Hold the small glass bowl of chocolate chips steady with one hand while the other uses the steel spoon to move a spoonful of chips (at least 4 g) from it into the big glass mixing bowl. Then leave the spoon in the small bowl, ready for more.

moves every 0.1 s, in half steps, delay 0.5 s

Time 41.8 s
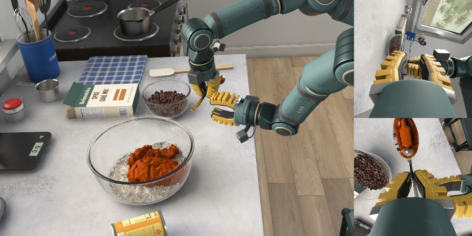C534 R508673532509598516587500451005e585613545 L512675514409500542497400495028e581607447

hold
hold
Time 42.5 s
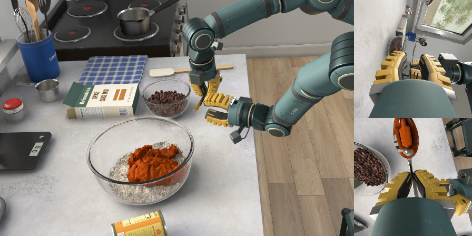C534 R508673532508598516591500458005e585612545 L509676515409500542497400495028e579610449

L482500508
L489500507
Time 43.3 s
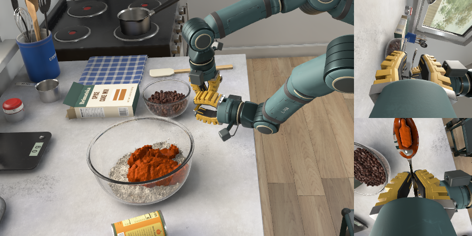C534 R508673532508598516591500458005e585612545 L502676519409500542497400495028e578613452

hold
hold
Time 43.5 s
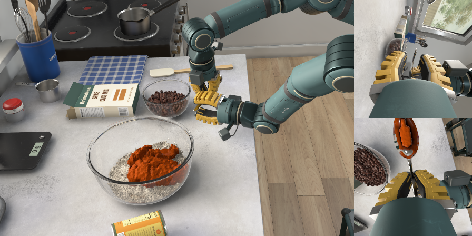C534 R508673532508598516591500458005e585612545 L502676519409500542498400496028e578613452

hold
hold
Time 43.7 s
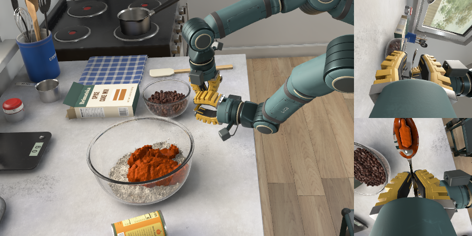C534 R508673532508598516591500458005e585612545 L502676519409500542497400495022e578613452

R500498500500500500520
hold
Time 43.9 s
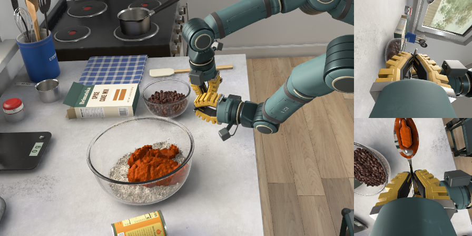C534 R508673532508598516590500457004e585612545 L502676519409500542497400495001e578613452

hold
hold
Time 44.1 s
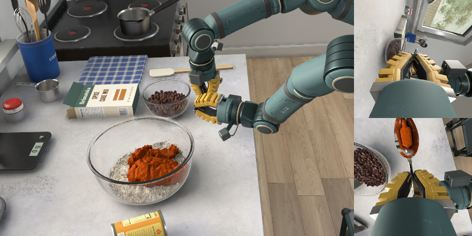C534 R508673532508598516590500457004e585612545 L502676519409500542497400495000e578613452

hold
hold
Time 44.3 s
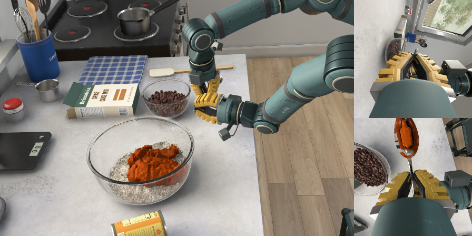C534 R508673532508598516590500457004e585612545 L502676519409500542497400495000e578613452

R501494498
R499482496
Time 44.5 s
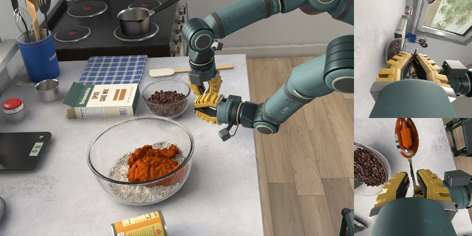C534 R508673532508598516590500457027e585612545 L502676519409500542497400495000e578613452

R494466498501496503507
R490458503501490504500
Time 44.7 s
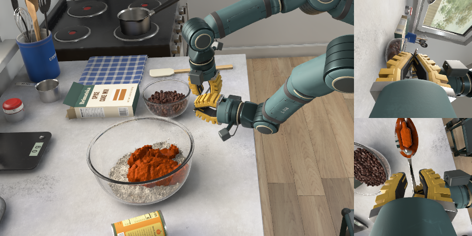C534 R508673532508598516590500457028e585612545 L502676519409500542497400495000e578613452

R486466516499476508500 L497498497500498500500
R480486537496456516500e518478545 L493496491497492501500
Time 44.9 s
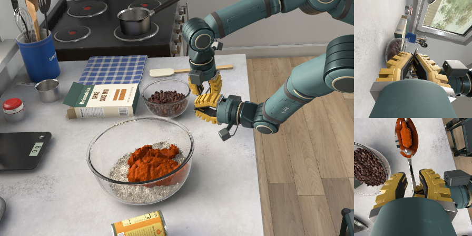C534 R508673532508598516590500457028e585612545 L502676519409500542497400495000e578613452

R479500552495446519500e525476565 L484492486495482502500
R481502557494442521500 L478488479495474502500
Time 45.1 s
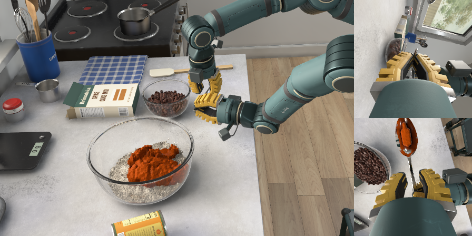C534 R508670532507598516591500458028e585612545 L502676519409500542497400495000e578613452

R482502555492442521500 L475488476493468502500
R480504554489442519500 L473486475491466501500
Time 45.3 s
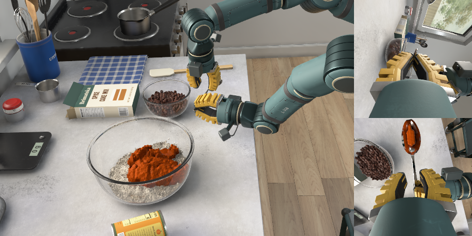C534 R506665532504599517593502463036e586611544 L502676519409500541497400495000e578613452

R478508560487442519500 L472486479491464501500
R478508565485442518500 L473484481491464501500
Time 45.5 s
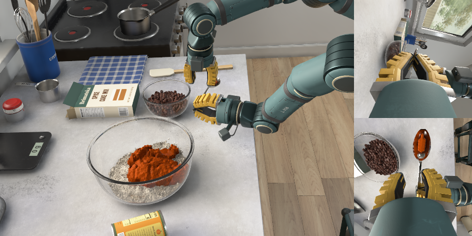C534 R504665537495599515598508481036e587608549 L501676517407500538498400497000e578613452

R480518561486448514500 L472486483491464501500
R481538551488460510500 L473486488491466501500
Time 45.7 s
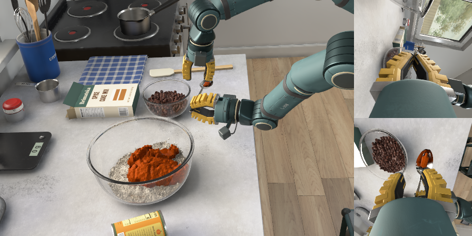C534 R502665544484598510599516503036e590606556 L498674515404500527499400499000e578612454

R484546537491472507500 L477490494492472499500
R488538526494482504500 L484490496494480498500
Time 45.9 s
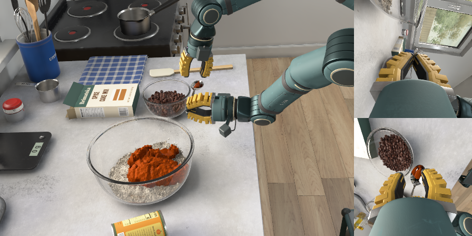C534 R500665550476597502595523523036e593606563 L495673512401500515500400502000e579612457

R495520513 L492494497498488499500
R501508504497496501500
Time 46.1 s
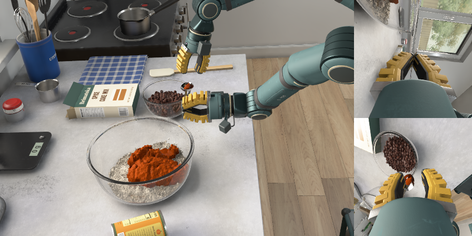C534 R497666557471595491586530541036e594608571 L492671510400500501500400506000e579613460

R500500500
hold
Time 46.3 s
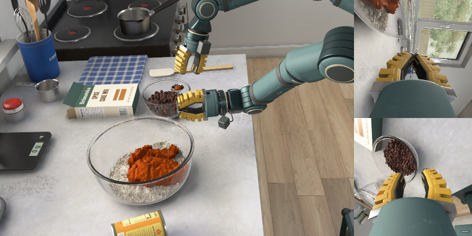C534 R495671562470594483579535551036e594614576 L489670509401500489499400509000e579614464

R500500500 L500498500
hold
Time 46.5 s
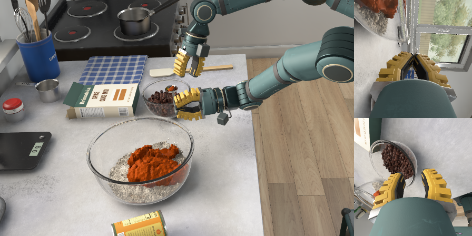C534 R494675564470593479576537554036e593618579 L487669509402500482498401511000e579616467

R500502500 L499498502498500499500
R497512497 L499488502492500499500
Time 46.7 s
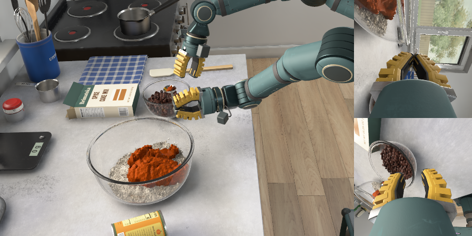C534 R494675564469593478575538555036e593619579 L487669509402500481498401511000e579616467

R494522493 L499476504482500498500
R491528490 L498464510470500495500
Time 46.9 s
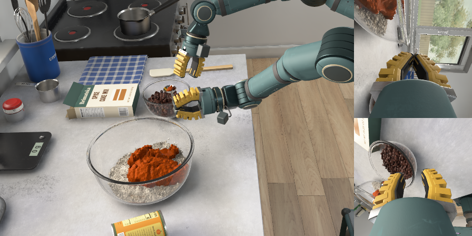C534 R494675564469593478575538555036e593619580 L487669509402500481498401511000e579616467

R491528490 L498456516460500492500
R492526493 L496454522455500490500
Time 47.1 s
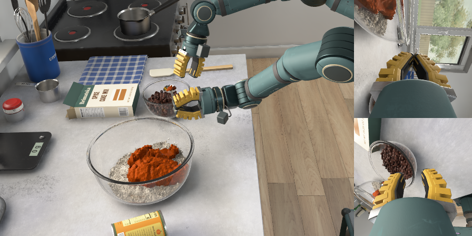C534 R494675564469593478575538555036e593619580 L487669509402500481497401511000e579616467

R493522495500500500464 L495458526454500492500
L494466528454500492500
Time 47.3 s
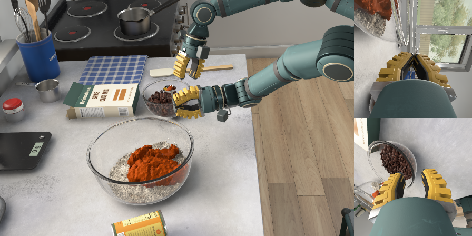C534 R494677564469593478575538555036e593620579 L487667509402500481497401516000e579616468

R498504499 L495474532454500492500
L496482533456500492500
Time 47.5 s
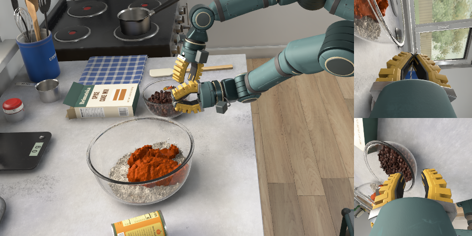C534 R493680563470593478575537555036e592621579 L487663510402500481495404529000e580613469

L495490532456500492500
L495500526467500492500
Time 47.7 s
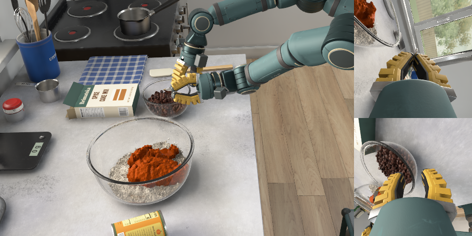C534 R492683562469593478575538555036e590623578 L486658513402500481491411545000e582610471

L497504520476500495500
L497502508488500498500
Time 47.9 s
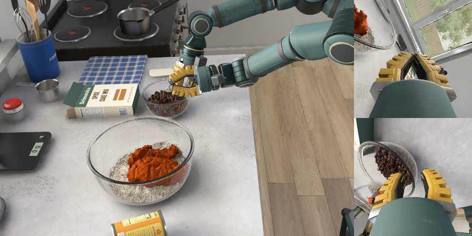C534 R492684562470593478575537555027e590624578 L486654516402500481489421560000e584609474

L499500502
L500500500500500500500
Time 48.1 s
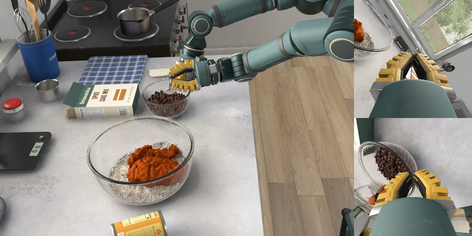C534 R492684562469593478575538554003e590624578 L485653519402500481486432572000e585609477

hold
hold
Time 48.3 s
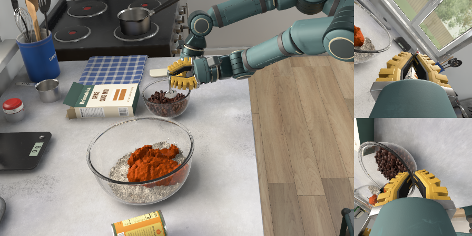C534 R492683562469593478575538554003e590624578 L485653522402500481484442580000e586611480

hold
L500510500
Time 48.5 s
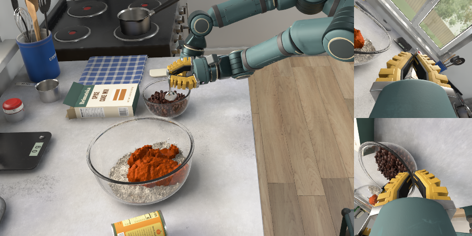C534 R492683562469593478575538554003e590624578 L484653523402500481484445582000e586611482

L499520502
L499524502
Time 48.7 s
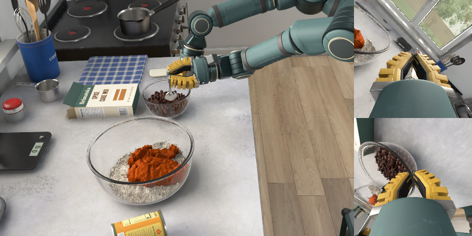C534 R492683562469593478575538554003e590624578 L484653523402500481484445582000e586611481

L501524503
L501524504504500501500
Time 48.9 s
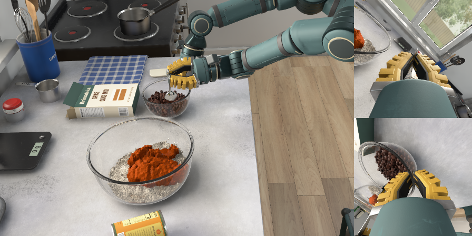C534 R492683562469593478575538554003e590624578 L484653523402500481484445582000e586611482

L499526508508500501500
L497528508510500502500
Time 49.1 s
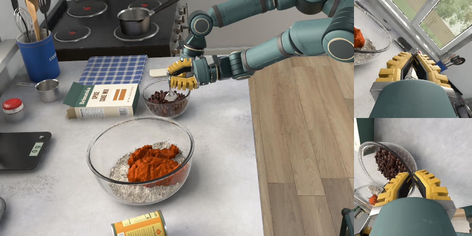C534 R492683562469593478575538554003e590624578 L485654523402500481484445582000e586612482

L498528506512500502500
L498528506514500503500
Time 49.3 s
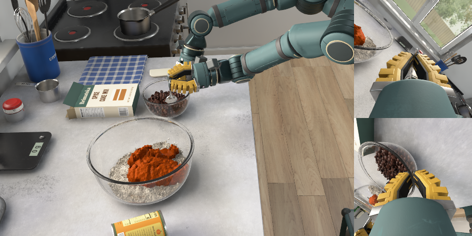C534 R492683562469593478575538554003e590624578 L484657523402500481484445582000e585613482

L499528504518500502500
L499530502520500503500
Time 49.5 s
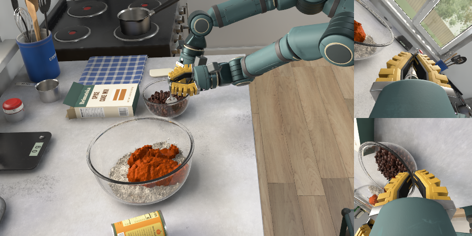C534 R492683562469593478575538554003e590624578 L485660524402500481485443581000e585615483

L499528502520500503500
L499528502522500504500
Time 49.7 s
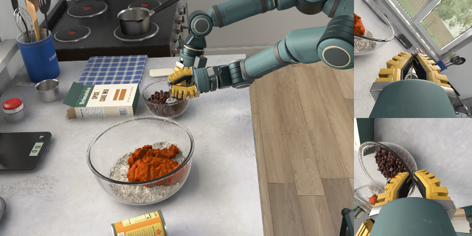C534 R492683562469593478575538554003e590624578 L484662525402500481485439578000e584617484

L499528502524500505500
L499528502524500505500
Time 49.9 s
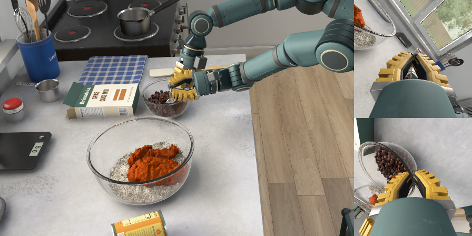C534 R492683562469593478575538554003e590624578 L484665525402500481486434574000e583619484

L499526504524500505500
L501526504526500505500
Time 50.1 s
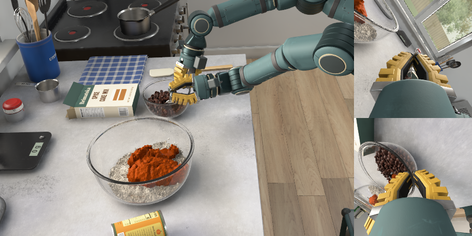C534 R492683562469593478575538554003e590624578 L484668525402500481487428568000e582622484

L501522504526500505500
L499516504526500505500
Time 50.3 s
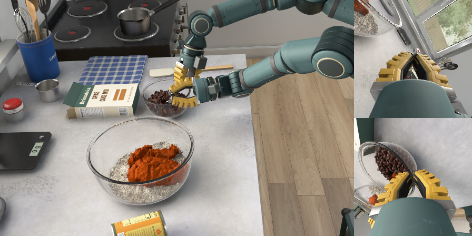C534 R492683562469593478575538554003e590624578 L484671525402500481488422562000e582624484

L497512501526500505500
L499508497524500505500
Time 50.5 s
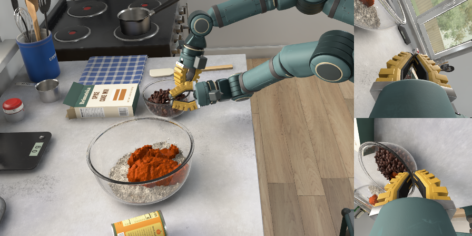C534 R492683562469593478575538554003e590624578 L484674525402500481489417554000e581626484

L501508496524500505500
L502508494524500505500
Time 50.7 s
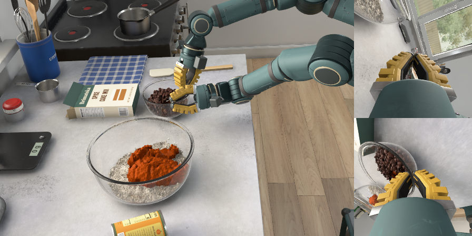C534 R492683562469593478575538554003e590624578 L484677526402500481491412546000e580628484

L501508492526500505500
L501508485528500506500
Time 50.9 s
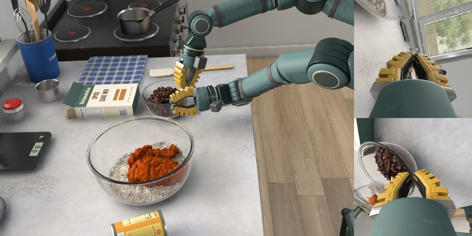C534 R492683562469593478575538554003e590624578 L484678526402500481493407537000e579630484

L502508484530500505500
L504504484530500505500
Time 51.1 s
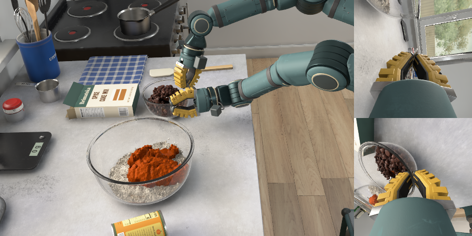C534 R492683562469593478575538554003e590624578 L484679526402500481494404529000e579631483

L503500486526500505500
L502496488521500506500
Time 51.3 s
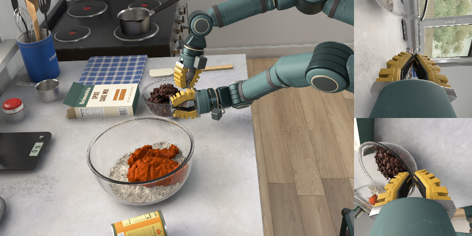C534 R492683562469593478575538554003e590624578 L484680525402500481496402519000e578632483

L500494487522500504500
L500494487518500502500
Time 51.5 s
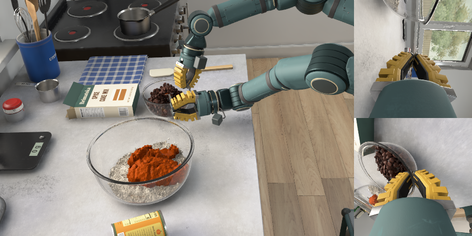C534 R492683562469593478575538554003e590624578 L484681524402500481498400509000e578632481

L501494492514500503500
L501496496508500503500
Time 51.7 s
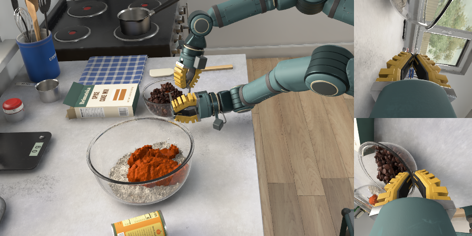C534 R492683562470593478575538554003e590624578 L485681522402500481500400497000e577632479

hold
hold
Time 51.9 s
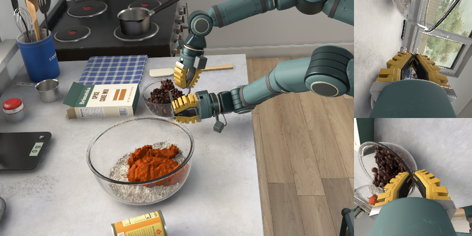C534 R492683562469593478575538554003e590624578 L485681521402500481502401489000e576631477

hold
hold
